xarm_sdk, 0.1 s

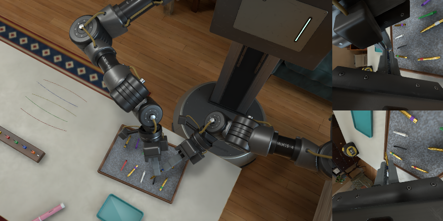R 586 -149 88, 48 39 -79, -73 -32 -60, 6. L 565 -123 100, 67 -47 -57, -53 22 -82, 4. Camera 826 -57 1033, -42 -14 -90, -41 91 5
right.set_servo_cartesian([586.3, -149.4, 88.3, -142.7, 7.3, -60.5])
right.set_gripper_position(45)
left.set_servo_cartesian([565.1, -123.4, 100.3, -124.9, -5.7, -120.9])
left.set_gripper_position(28)

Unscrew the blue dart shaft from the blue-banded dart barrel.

right.set_servo_cartesian([586.4, -149.3, 88.4, -142.6, 7.3, -60.5])
right.set_gripper_position(1)
left.set_servo_cartesian([564.4, -123.8, 100.1, -128.9, -25.0, -106.2])
left.set_gripper_position(0)
